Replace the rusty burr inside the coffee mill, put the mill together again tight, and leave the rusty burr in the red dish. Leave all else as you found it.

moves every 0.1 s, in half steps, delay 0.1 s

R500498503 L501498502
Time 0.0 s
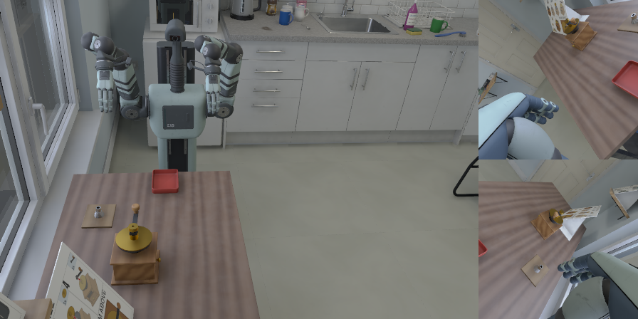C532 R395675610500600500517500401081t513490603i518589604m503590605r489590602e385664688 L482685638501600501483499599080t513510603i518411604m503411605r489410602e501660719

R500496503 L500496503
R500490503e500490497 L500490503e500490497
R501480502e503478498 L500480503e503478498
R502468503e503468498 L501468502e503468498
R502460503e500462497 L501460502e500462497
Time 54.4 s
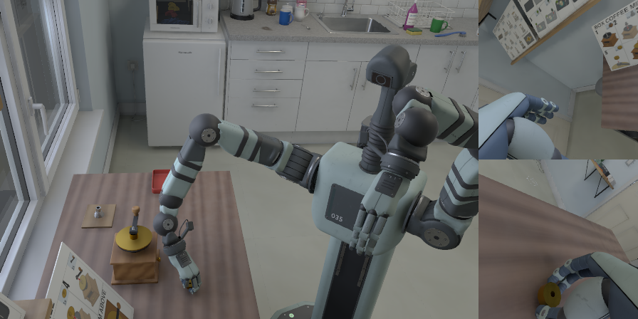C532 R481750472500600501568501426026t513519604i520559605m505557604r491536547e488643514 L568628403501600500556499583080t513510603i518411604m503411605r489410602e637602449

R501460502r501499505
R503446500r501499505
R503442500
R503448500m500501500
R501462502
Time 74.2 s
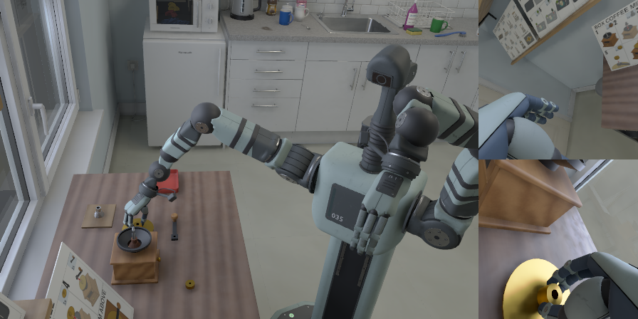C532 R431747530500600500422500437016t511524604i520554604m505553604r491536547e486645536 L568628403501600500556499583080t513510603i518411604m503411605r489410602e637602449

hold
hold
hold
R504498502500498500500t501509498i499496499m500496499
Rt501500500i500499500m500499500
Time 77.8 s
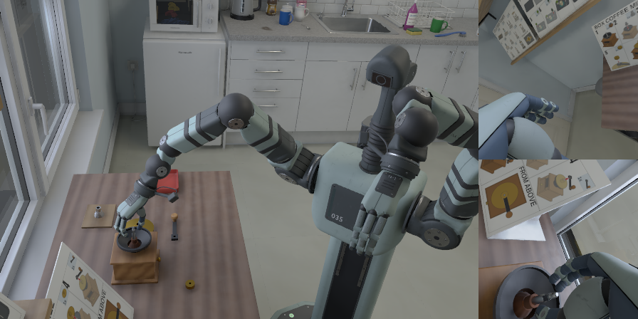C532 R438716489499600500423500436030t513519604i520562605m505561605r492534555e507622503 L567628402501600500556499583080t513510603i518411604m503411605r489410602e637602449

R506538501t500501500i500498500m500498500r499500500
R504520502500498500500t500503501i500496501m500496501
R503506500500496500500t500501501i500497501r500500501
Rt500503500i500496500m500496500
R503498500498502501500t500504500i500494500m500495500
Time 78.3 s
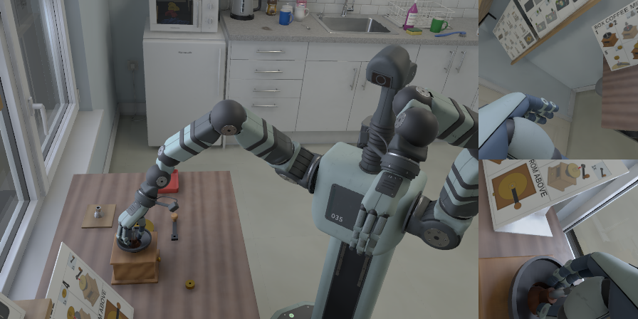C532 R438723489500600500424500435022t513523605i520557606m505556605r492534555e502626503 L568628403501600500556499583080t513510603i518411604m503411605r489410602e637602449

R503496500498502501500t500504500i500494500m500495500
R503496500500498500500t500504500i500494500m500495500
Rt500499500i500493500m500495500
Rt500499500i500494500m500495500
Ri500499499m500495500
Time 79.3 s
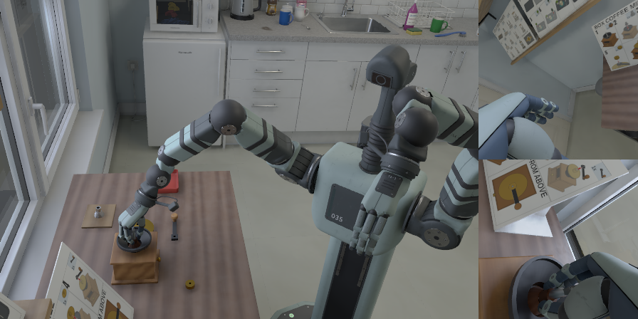C532 R438723489500600500424500435009t512526605i520548606m505547605r492534554e502626503 L568628403501600500556499583080t513510603i518411604m503411605r489410602e637602449

R504498502r500500498
Rt502513496r500500498
Rm499494497r500500498
Rr500500498
R503498500r500500498
Rr500501498
R503482500i498491497r500501498
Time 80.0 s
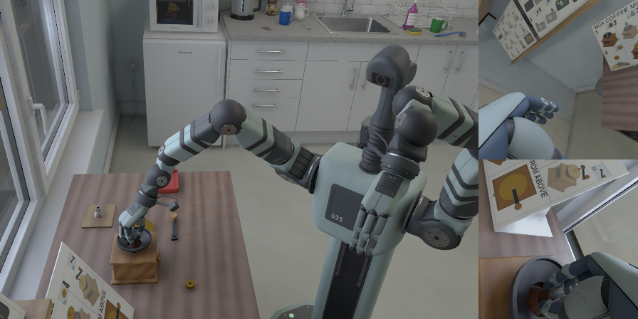C532 R438723489499600500424500435008t512526605i521547606m505547605r492534550e502626503 L568628402501600500556499583080t513510603i518411604m503411605r489410602e637602449

R503454500
R503430500
R503416500t502514495i497490496r500501499
R503412500t502515495i497489496m500494497
R502412503t503517494m500493496
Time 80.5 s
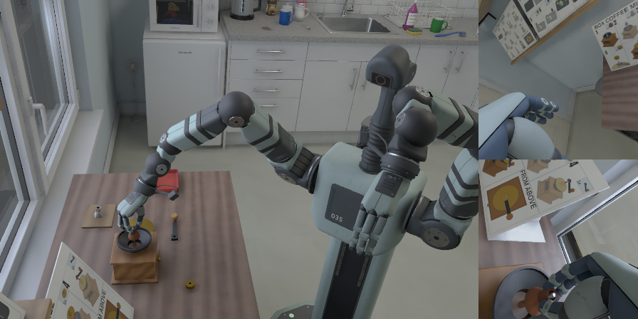C532 R438711489499600500424500435008t512527604i521547606m505546605r492535548e508620505 L568628403501600500556499583080t513510603i518411604m503411605r489410602e637602449

R502430523500506500500i497488495r500501500
R503460558500516500500
R505488586500524500500
R507504602500528500500
R506508608500530500500
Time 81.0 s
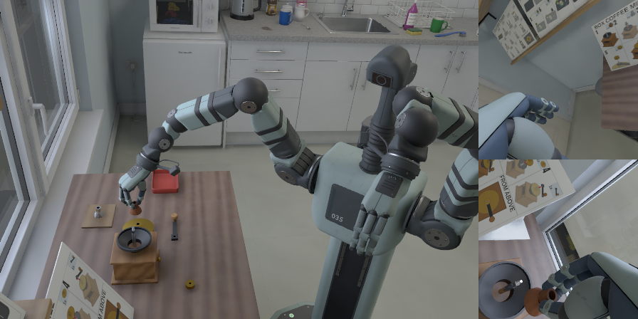C532 R439697500499600500418500443007t512527604i522546606m505546605r492536547e516613510 L568628402501600500556499583080t513510603i518411604m503411605r489410602e637602449

R505510606500530500500
R507510605500530500500e490504523
R505510606500530500500e482512509
R507510605502530499500e478512514
R507510605502530499500t505518494m500493497e479510526
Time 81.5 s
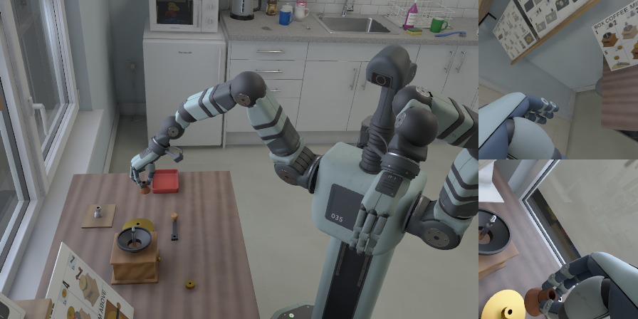C532 R439700528500600500405500468007t512527604i522546606m505546605r492536547e513613517 L568628403501600500556499583080t513510603i518411604m503411605r489410602e637603449

R506510608501530502500e473516520
R506510608501530502500e471520524
R505510606500530500500e477516535
R507510605500530500500e472522536
R507510605501534502500e468528524
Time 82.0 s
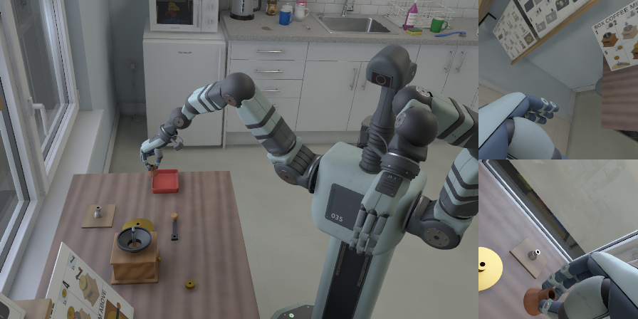C532 R440703557500600500400500496007t513527604i522546606m506546605r492536547e507617525 L568628403501600500556499583080t513510603i518411604m503411605r489410602e637602449

R507512602501544502500i495488495
R506520598500544500500
R506532594500534500500
R504550585503520500500e463548548
R504570572e457564545
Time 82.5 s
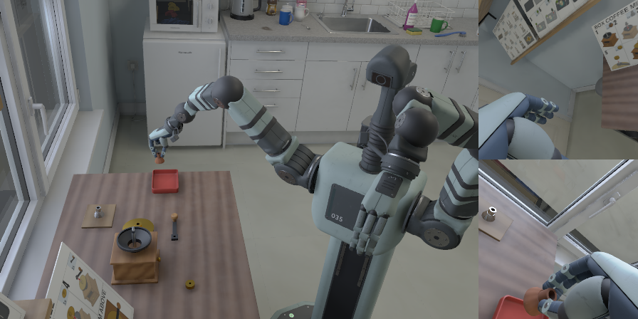C532 R441709584500600499405500530007t513527605i521547606m506546605r492536547e500624535 L568628402501600500556499583080t513510603i518411604m503411605r489410602e637602449

R504584552e461566547
R504588529
R505576514
R505558504
R503534500
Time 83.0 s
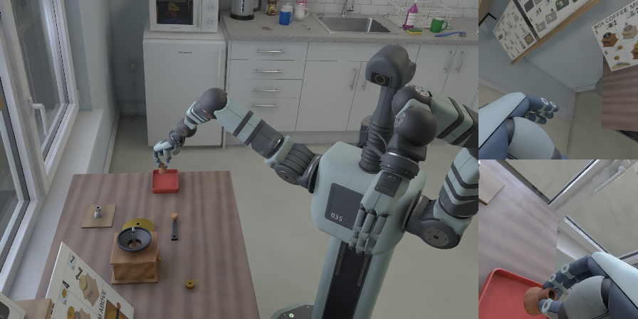C532 R441731596500600500406500533007t513526605i521547606m506546605r492536547e492639546 L567628403501600500556499583080t513510603i518411604m503411605r489410602e637602449

hold
R503500500
hold
hold
R503518500
R503538500
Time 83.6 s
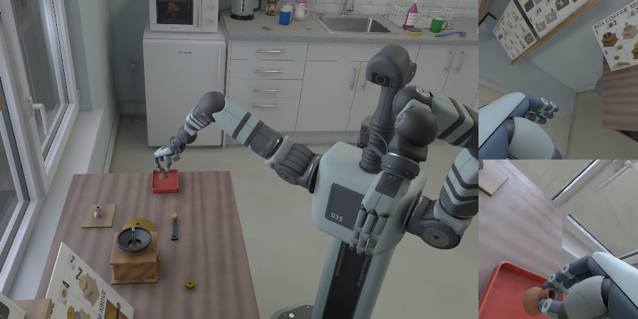C532 R441736596500600501406500533007t513526605i521547606m506546605r492536547e491641547 L568628403501600500556499583080t513510603i518411604m503411605r489410602e637602449

R503540500
R502528499
R503512500
R503500500498500501500
hold
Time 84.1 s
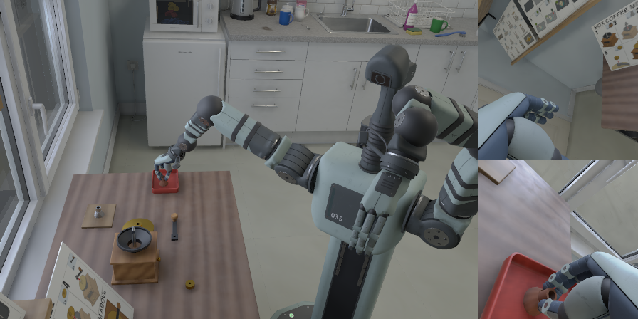C532 R441744596500600501406500533007t513526605i521547606m506546605r492536547e489646550 L567628403501600500556499583080t513510603i518411604m503411605r489410602e637602449

hold
hold
hold
R502498499m499494497
hold
R502498499
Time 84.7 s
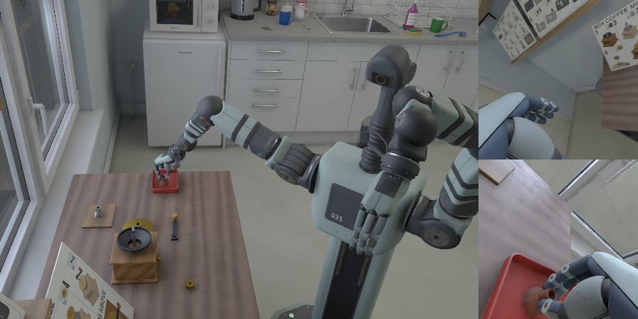C532 R441744596500600500406500533007t513527605i521547606m505546605r492536547e489646550 L568628403501600500556499583080t513510603i518411604m503411605r489410602e637602449

hold
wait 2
R503500500
R503504500
R503508500
R503498500
